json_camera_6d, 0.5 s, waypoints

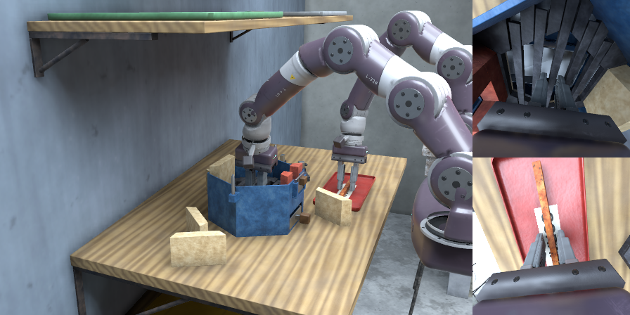R 325 85 1412, -8 99 10, -91 -11 40, 26. L 52 83 1220, 3 87 49, -91 -19 38, 19. Base. Camera 513, -1 -96 -29
{"right": {"position": [0.325, 0.085, 1.412], "rotation": [-0.409, 0.055, -0.911, -0.909, -0.114, 0.401], "gripper": 0.026}, "left": {"position": [0.052, 0.083, 1.220], "rotation": [-0.419, 0.457, -0.785, -0.908, -0.187, 0.376], "gripper": 0.019}, "base": [0.000, 0.000, 0.000]}

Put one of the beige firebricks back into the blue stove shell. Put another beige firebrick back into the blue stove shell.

{"right": {"position": [0.324, 0.053, 1.396], "rotation": [-0.293, 0.157, -0.943, -0.953, -0.124, 0.275], "gripper": 0.026}, "left": {"position": [0.049, 0.047, 1.207], "rotation": [-0.367, 0.494, -0.788, -0.930, -0.180, 0.320], "gripper": 0.019}, "base": [0.000, 0.000, 0.000]}
